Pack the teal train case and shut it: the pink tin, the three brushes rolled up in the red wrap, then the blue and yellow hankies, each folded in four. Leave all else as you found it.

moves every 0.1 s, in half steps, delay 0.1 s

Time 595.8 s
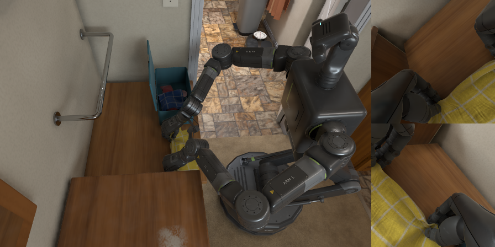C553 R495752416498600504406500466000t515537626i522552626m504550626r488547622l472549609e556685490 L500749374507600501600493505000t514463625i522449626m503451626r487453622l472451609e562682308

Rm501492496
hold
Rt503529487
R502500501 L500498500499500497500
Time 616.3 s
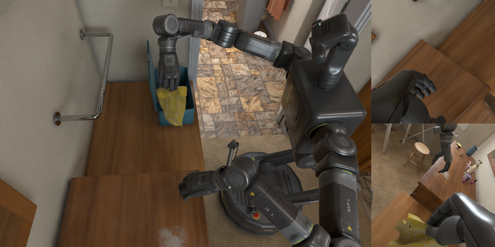C553 R499668420499600504515504401000t514539625i519553626m504551626r488544620l472549609e552648480 L522697329500600500599500487050t515486624i521421625m504420625r487420621l473419610e604663273

hold
R502498504
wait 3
R503498502
hold
hold
R504514493500502500500
R506530485
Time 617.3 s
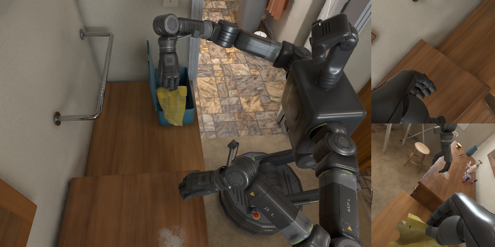C553 R499668421499600504514504401000t514539625i519553626m504551626r488544620l472549609e552648481 L522697329500600500599500487050t515486624i521421625m504420625r487420621l473419610e604663273

R507544476
R507550471497502501500
R507554471e496528502
R508556474
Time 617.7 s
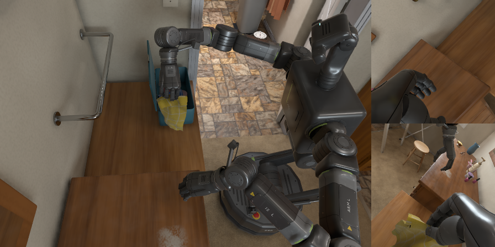C553 R500678415500600503513503401000t514539625i519553626m504551626r488544620l472549609e551653481 L522697329500600500599500487050t515486624i521421625m504420625r487420621l473419610e604663273

R507552478
R507554486
R503546495
R502542504
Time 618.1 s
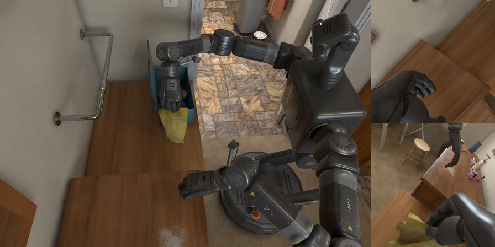C553 R501690411500600503513503401000t514539625i519553626m504551626r488544620l472549609e551659482 L522697329500600500599500487050t515486624i521421625m504420625r487420621l473419610e604663273

R504540508
R503540509
R502538511e502516511
R501536513
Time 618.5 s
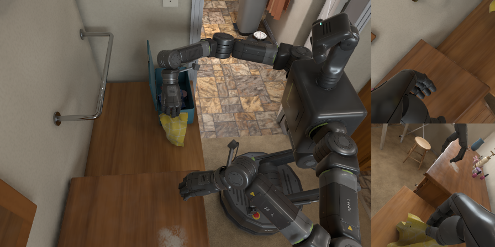C553 R501698412500600503513503401000t514539625i519553626m504551626r488544620l472549609e551665484 L522697329500600500599500487050t515486624i521421625m504420625r487420621l473419610e604663273

R502532516
R502532516
R502530518
R501530523
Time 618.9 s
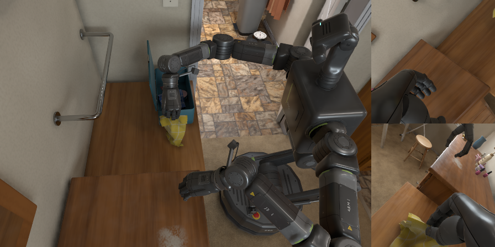C553 R501706414500600503513503401000t514539625i519553626m504551626r488544620l472549609e552668487 L522697329500600500599500487050t515486624i521421625m504420625r487420621l473419610e604663273

R501528527
R501530530
R501526534502500501500
R500524536
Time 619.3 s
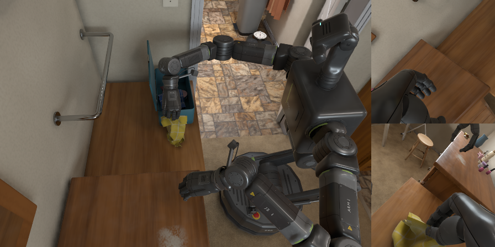C553 R501712420500600503513503401000t514539625i519553626m504551626r488544620l472549609e553672490 L522697329500600500599500487050t515486624i521421625m504420625r487420621l473419610e604663273

R501520534503500499500
R501514534
R499510533
R500508532502500501500e506496516
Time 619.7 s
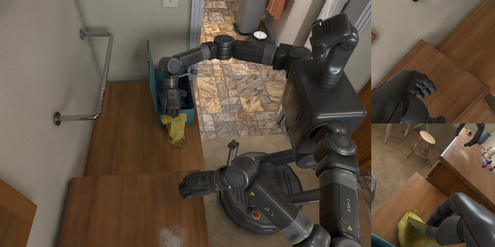C553 R501717427500600505513505401000t514539625i519553626m504551626r488544620l472549609e555674494 L522697329500600500599500487050t515486624i521421625m504420625r487420621l473419610e604663273

R501504530
R501502530502500501500
R500502529503500499500
R499502530
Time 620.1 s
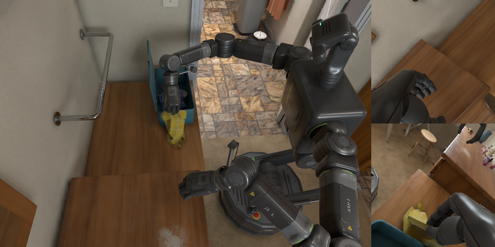C553 R501718433499600506513506401000t514539625i519553626m504551626r488544620l472549609e557674498 L522697329500600500599500487050t515486624i521421625m504420625r487420621l473419610e604663273

R499502530
R500504532502502501500
R501502530
R500502529502500501500
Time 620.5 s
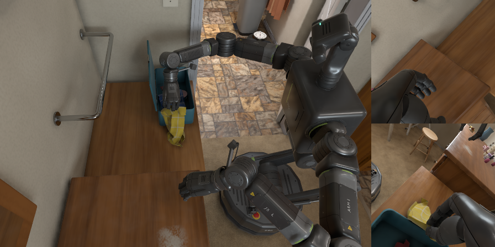C553 R500719439499600507512507401000t514539625i519553626m504551626r488544620l472549609e558675500 L522697329500600500599500487050t515486624i521421625m504420625r487420621l473419610e604663273

R500504532503500499500
R498506535504500501500
R499504538
R499504538504500501500
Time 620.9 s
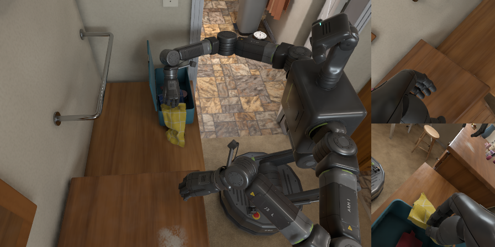C553 R499720445499600510512510401000t514539625i519553626m504552626r488544620l472549609e559675503 L522697329500600500599500487050t515486624i521421625m504420625r487420621l473419610e604663273

R499506538
R499506538
R500504536502500501500e505494511
R499504533504500501500
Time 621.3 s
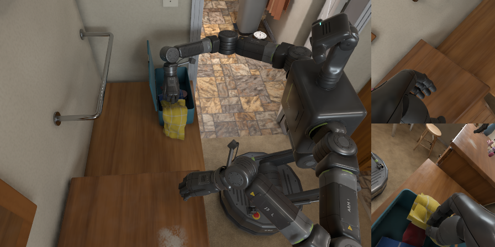C553 R499722453499599511512511401000t514539625i519553626m504551626r488544620l472549609e561675506 L522697329500600500599500487050t515486624i521421625m504420625r487420621l473419610e604663273

R499502526
R499504519 L502498501
R500500510
hold
